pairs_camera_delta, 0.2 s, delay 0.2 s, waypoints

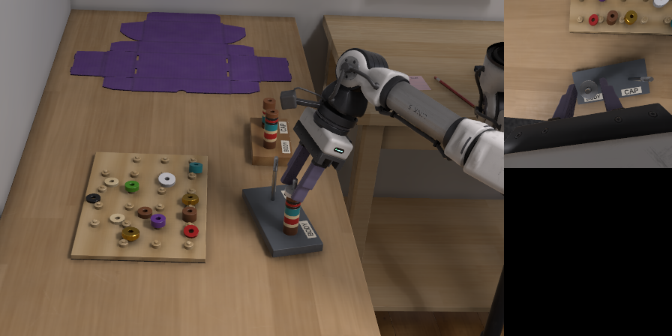R 70 30 1399, -46 81 36, -30 -52 79, 41. Base. Camera 866, 6 -85 -52

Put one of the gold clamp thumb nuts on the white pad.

position x=+1 y=-19 z=-11 grip=-1 | base forward=+0 left=+0 turn_left=+0.0
